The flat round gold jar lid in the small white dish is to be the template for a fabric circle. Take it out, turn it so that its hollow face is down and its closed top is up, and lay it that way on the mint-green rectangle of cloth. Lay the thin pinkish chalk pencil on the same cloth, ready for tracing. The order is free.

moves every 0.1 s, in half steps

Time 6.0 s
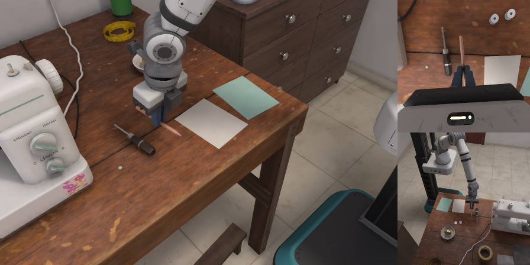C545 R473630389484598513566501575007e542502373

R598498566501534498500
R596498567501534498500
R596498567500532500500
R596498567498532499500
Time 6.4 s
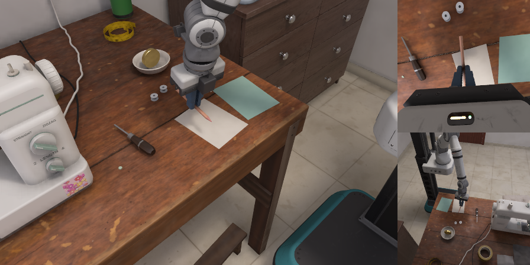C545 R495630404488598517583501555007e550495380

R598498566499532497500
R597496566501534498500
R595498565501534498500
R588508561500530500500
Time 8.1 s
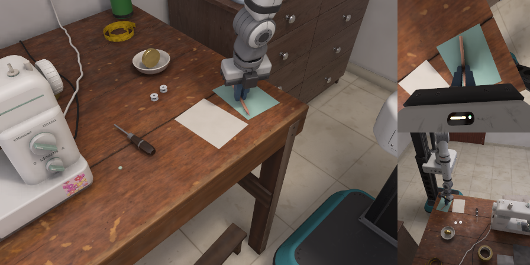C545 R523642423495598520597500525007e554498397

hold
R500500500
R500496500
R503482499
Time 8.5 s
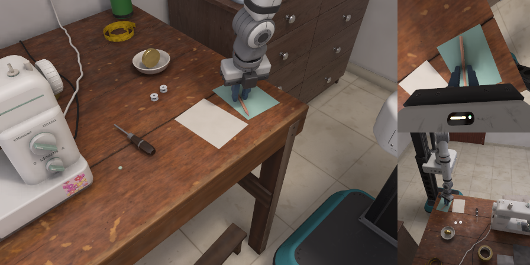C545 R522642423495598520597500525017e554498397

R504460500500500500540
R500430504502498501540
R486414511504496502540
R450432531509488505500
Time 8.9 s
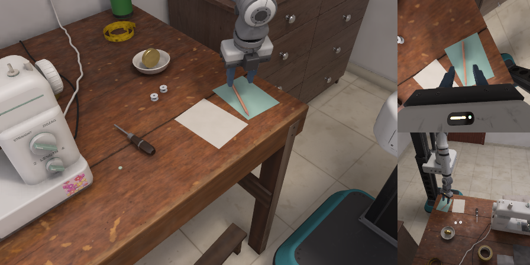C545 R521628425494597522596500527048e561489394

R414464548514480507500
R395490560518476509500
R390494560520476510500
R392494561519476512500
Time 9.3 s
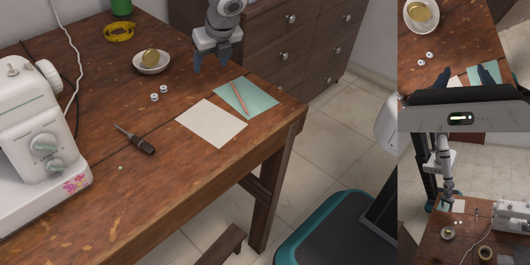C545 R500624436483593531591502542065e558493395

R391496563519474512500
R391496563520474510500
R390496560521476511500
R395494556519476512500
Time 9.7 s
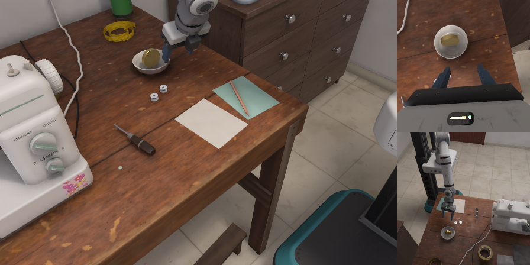C545 R478624449471587540582501557065e551502398

R403496553517478511500
R426494543513484509500
R450496528510488507500
R475496514
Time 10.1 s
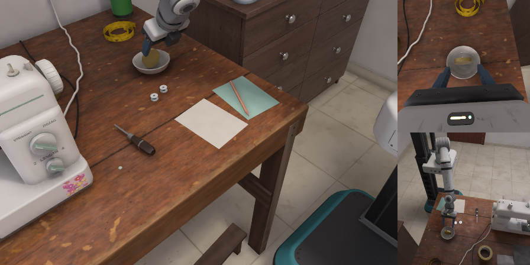C545 R465623456462582543575500566065e546509401

R490500506
hold
hold
R498512504
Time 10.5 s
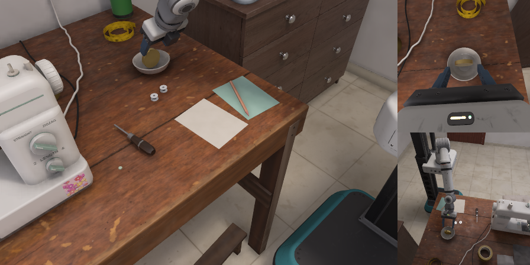C545 R464623457462582543575500566065e546510402

R495528506
R492544512500502500500
R488548514
R491542513502502501500
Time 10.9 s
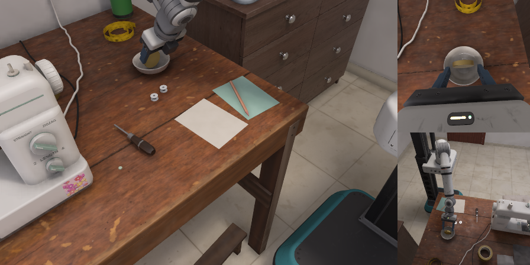C545 R462631459462582543575500566065e543516404

R493530510
R495520504
R495514504
hold
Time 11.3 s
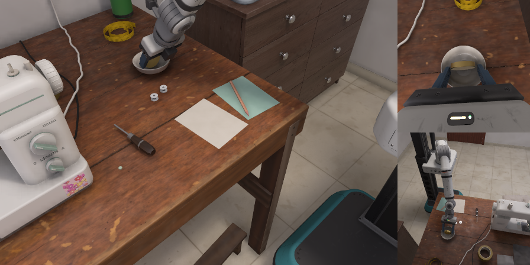C545 R461636460462581544576500565065e541521405

hold
R502500501
R502500501500500500460
R500500500500500500460
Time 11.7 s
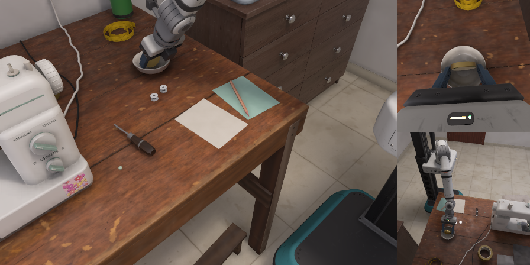C545 R461636461462581544576500565065e541521405

R500500500500500500460
hold
R500500500500500500460
R500500500500500500490
R502492501501500498490
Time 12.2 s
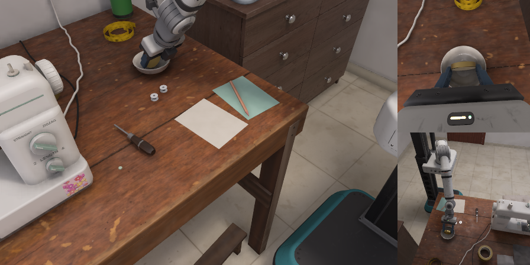C545 R461636460462581544576500566058e541521405

R502478505501500498490
R503462511501502494500
R510458516501502485500
R514460512498498479500
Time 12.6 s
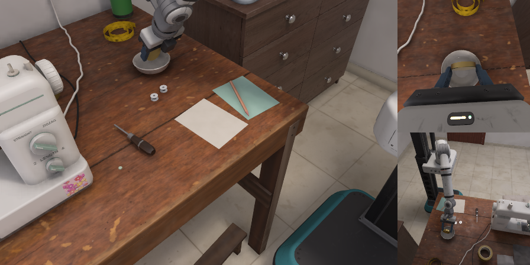C545 R463630462466583545576496565058e542518405

R512466502490494477500
R508472488485490481500
R502480479482488486500
R497486480487490491500
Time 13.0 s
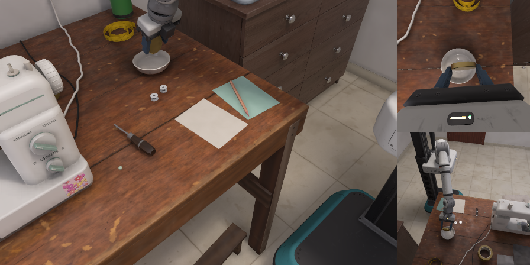C545 R464624461476590535571492570058e544515405

R497492489
hold
hold
hold
R519502489496496491500
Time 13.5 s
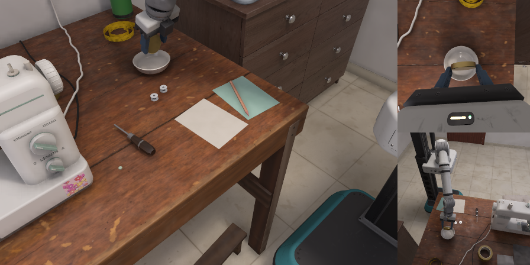C545 R464623459477592532569493572058e544515405

R540506480489492481500
R556510470484490474500
R566512464482488468500
R572514461482488466500
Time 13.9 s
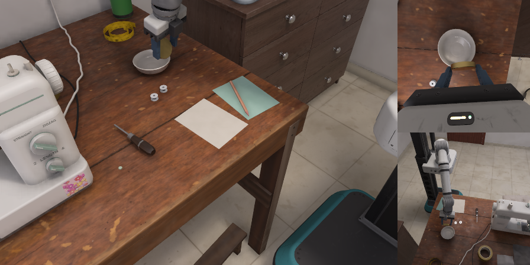C545 R472624455488596524564490576058e545513405

R572512461480488465500
R571510462480488465500
R571510462481486463500
R574510462483486464500
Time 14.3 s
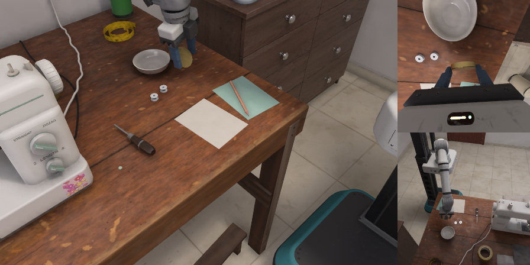C545 R489627446513599509552486584058e546513405

R574510462482486466500
R573508463480488465500
R571508462480488465500
R571508462481486463500
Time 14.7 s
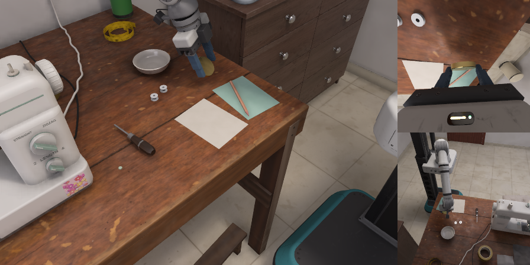C545 R501628439533594499542486590058e545515405

R573506463483486464500
R572504465482486466500
R572504465482488466500
R570506464480488465500
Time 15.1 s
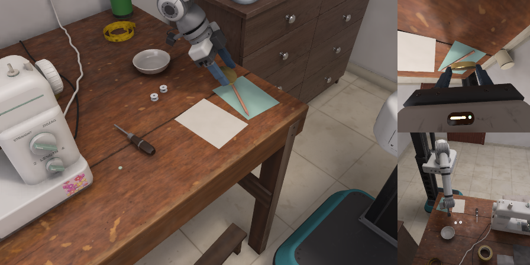C545 R518630431557581491529490595058e543518405

R570506464481486463500
R569504466482486466500
R567508467483488467500
R551524475486490475500
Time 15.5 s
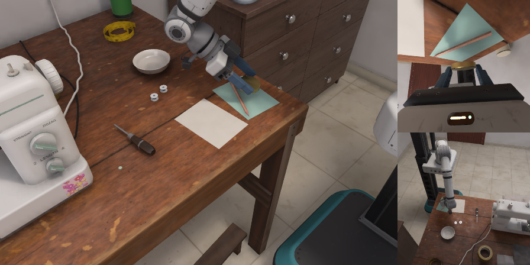C545 R532631423576564488518497598058e540522404

R532542485490494484500
R514544494
R504532497499500497500
R500516500
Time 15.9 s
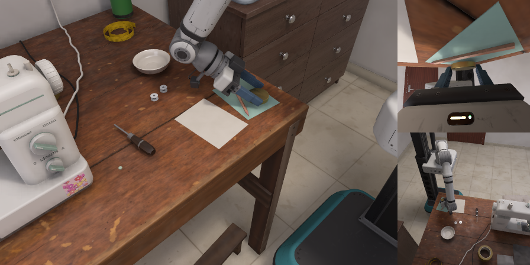C545 R536639421581557487515500599058e537530405

hold
hold
hold
hold
R500502500500500500510
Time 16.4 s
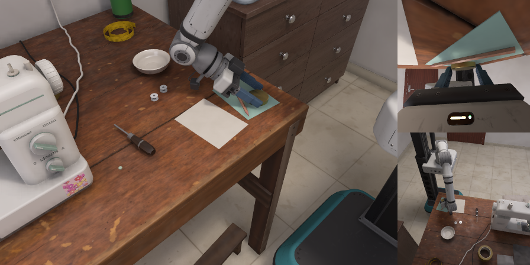C545 R536640422581557487515500599058e536531405

hold
hold
hold
R500496500
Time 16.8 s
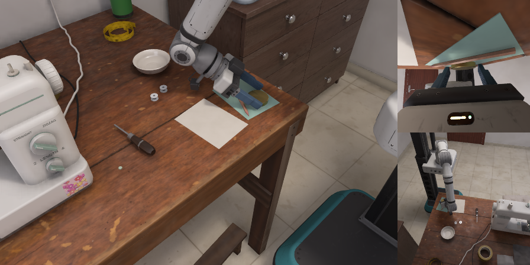C545 R536640422581557487515500599068e536531405

R500484500
R497468501
R486448502
R473436504
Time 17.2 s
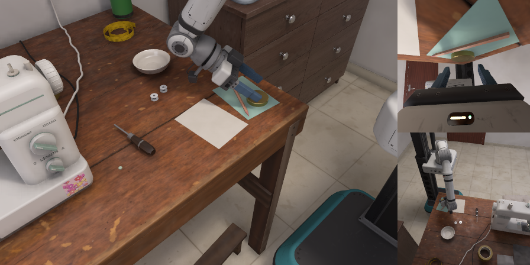C545 R534632422581557487515500599068e538527405

R459432506
R453436507
R459452506
R473468504
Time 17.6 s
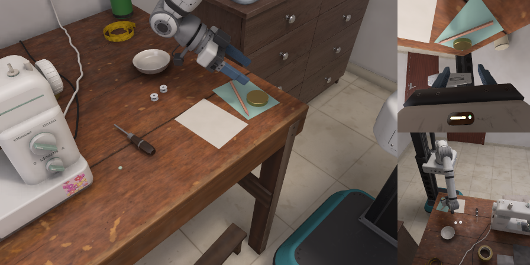C545 R526621423581557487515500599068e539523402

R487486503
hold
hold
R500500500
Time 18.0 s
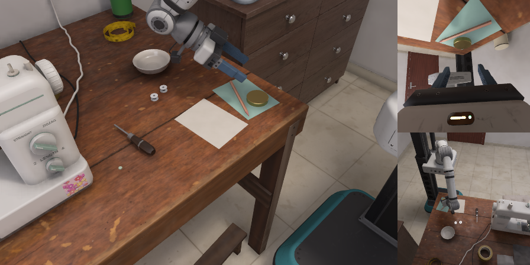C545 R525620423581557487515500599068e538523402

hold
hold
hold
hold
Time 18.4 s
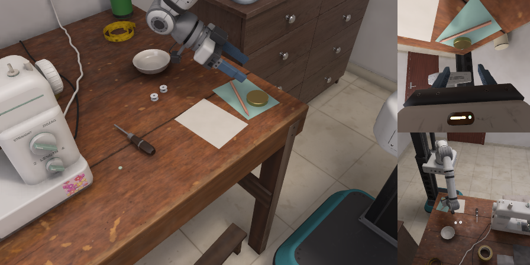C545 R525620423581557487515500599068e538523402

hold
hold
hold
hold
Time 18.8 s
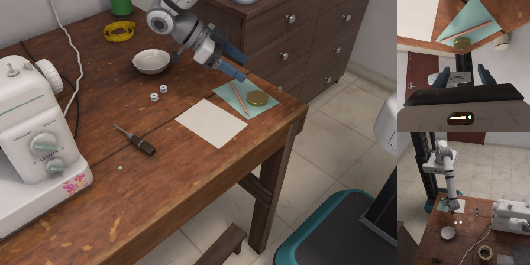C545 R525620423581557487515500599068e538523402

done
